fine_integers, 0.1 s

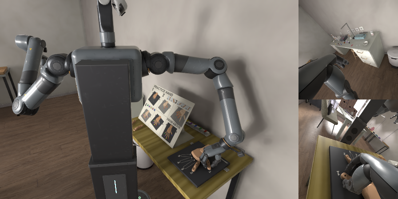R -103 -498 30, 0 1 -100, 20 98 1, 19, tips 17 31 122, 25 66 124, 6 66 124, -13 40 63. L 374 450 440, 0 0 -100, -100 0 0, 96, tips 17 13 122, 29 -106 123, 6 -107 125, -18 -107 121. Base. Camera -716 -105 716, 91 -9 -42, -10 -99 0
-10257,-49781,3044,-3196,-31245,-183,1873,1694,3106,12248,2528,6613,12364,560,6644,12407,-1320,4047,6294,37359,45005,44044,22207,-22212,-1,9600,1686,1264,12196,2906,-10597,12349,560,-10690,12459,-1799,-10703,12099,0,0,0

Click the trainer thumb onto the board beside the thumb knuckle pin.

-10267,-49716,3333,-3199,-31244,-185,1857,1698,3056,12254,2511,6587,12367,560,6605,12401,-1322,4047,6306,37357,45010,44043,22205,-22211,2,9600,1686,1263,12196,2906,-10597,12349,560,-10690,12459,-1799,-10703,12099,-1,0,-2
